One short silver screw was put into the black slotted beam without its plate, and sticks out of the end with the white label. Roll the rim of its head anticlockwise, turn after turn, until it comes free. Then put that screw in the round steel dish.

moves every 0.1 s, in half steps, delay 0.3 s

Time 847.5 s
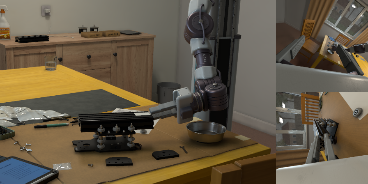C515 R511611592405522478512591540011e557550657 L694543622429507430431477568104e741514735

R499496502616472528497
R499496502616472528500
R500496503614472527500
R500498503614472527500
R499496502611474527500
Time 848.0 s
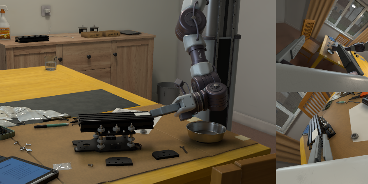C515 R511611592405523478488539591008e548547655 L694543622429507430431477568104e741514735

R500496503613474526500
R500498503613474526500
R500498503614472527500
R500496503614472527500
R500496503614474527500
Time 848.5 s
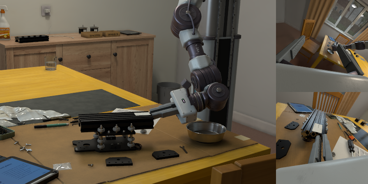C515 R511611592405522478469442575007e544543652 L694543622429507430431477568104e741514735

R500496503594478523500
R500496503551488513500
hold
R500496503500500500500
hold
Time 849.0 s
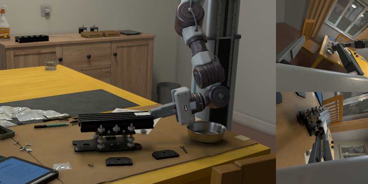C515 R511611592405522478480403488007e547541649 L694543622429507430431477568104e741514735

R499496502500500500510
R499496502497500500500
R500496503491502498500
R500498503456510491500
R500498503417520480500
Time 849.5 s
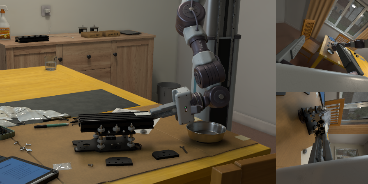C515 R511611592405523478482404480007e548541649 L694543622429507430431477568104e741514736

R499498504392526475500
R499498504386526473500
R499498502387526474500
R499498502386526473500
R502498501386526473500e513514513
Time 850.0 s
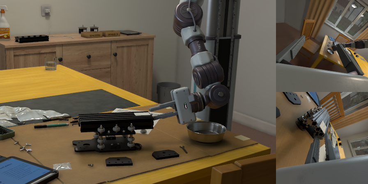C515 R511611592405523478471409529017e545542650 L694543622429507430431477568104e741514735

R500498503386526473500
R500498503386528473500
R500496503387528474500
R502498501386526476500
R499498502386526476500
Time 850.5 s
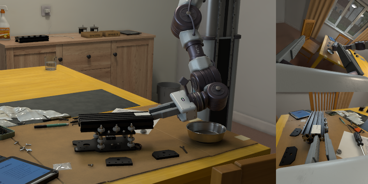C515 R511611592405523478474484595017e545544654 L694543622429507430431477568104e741514735

R500498503386526473500
R500496503392526475490
R500496503428518484500
R500496503477506494500
R499496502537490509500
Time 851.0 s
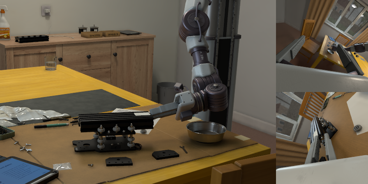C515 R511611592405523478502574567017e553548656 L694543622429507430431477568104e741514735

R499496502582480519500
R499496502607474526500
R499496502614472527500
R500496503614472527500
R499496502614472527500
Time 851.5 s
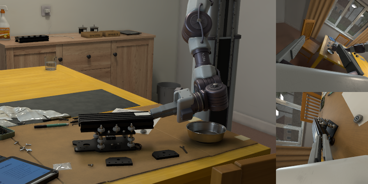C515 R511611592405523478504578563007e554549656 L694543622429507430431477568104e741514735

R499496502616472528500
R499496502613474526500
R500496503613474526500
R500498503613474526500
R500496503614472527500
